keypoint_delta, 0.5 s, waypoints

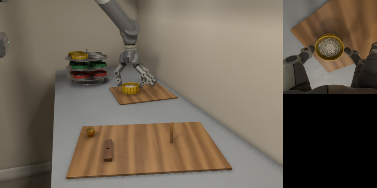R -59 377 1248, 0 100 0, 97 0 -25, 96, tips 0 -61 176, 30 125 157, 0 58 178, -30 124 157. Base. Camera 434, 0 33 94, 100 1 0

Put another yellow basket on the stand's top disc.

R500500500520500495481500505t500504500i500492507m500491500r500493506 B500500500
